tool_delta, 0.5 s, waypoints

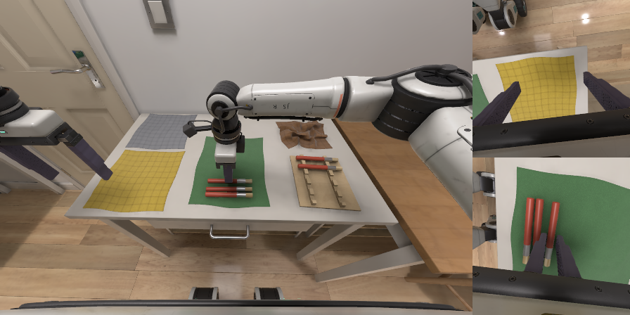R -24 418 298, 0 100 1, 2 -1 100, 20. L -393 319 232, 0 100 0, -100 0 0, 128. Base. Head 0 48. Camera 1261, 0 74 67, 100 0 0

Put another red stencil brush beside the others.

R498502494501500500512 L499501500 B500500500
